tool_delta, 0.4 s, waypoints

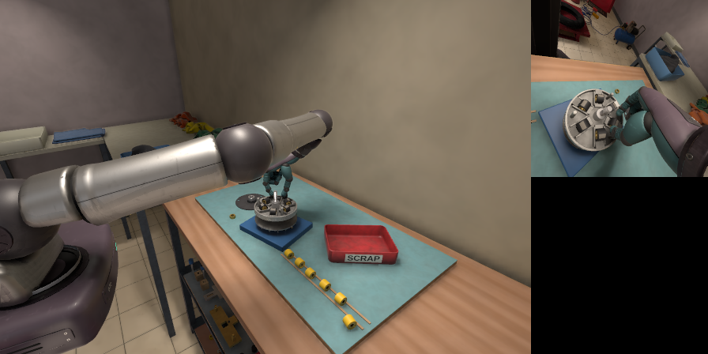R 23 379 735, 0 100 -1, -98 0 20, 11, tips 15 28 124, 15 65 125, 6 43 74, -10 40 66, -21 39 59. Base. Camera 502, -1 41 91, 100 3 0

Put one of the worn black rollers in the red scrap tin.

R500500516500500500501t500500500i499501500m500500500r500500500l500500500 B500500500
